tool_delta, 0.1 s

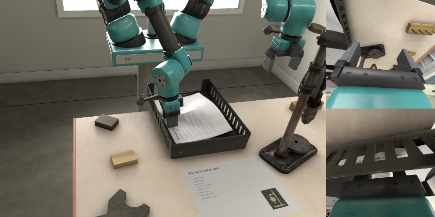R 64 639 835, 13 99 3, -26 0 97, 46. L 440 433 904, 0 100 0, 97 0 26, 94. Camera 660, 3 58 82, 100 -6 0

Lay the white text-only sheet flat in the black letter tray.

R497500473501499500540 L500500500
